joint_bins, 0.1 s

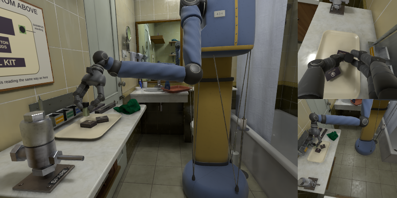R joints 37 -1 78 96 -45 -90 56, 712 -752 84, 61 -8 -79, -3 -100 8, 16, tips 0 -20 176, 15 18 177, -15 21 178. Torso joints 941. Base. Camera 1367 -398 254, -97 -12 -21, -11 99 -4

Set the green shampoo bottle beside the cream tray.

132 126 140 133 123 124 124 3 128 128 128 128 128 128 128 128 128 128 128 128 128
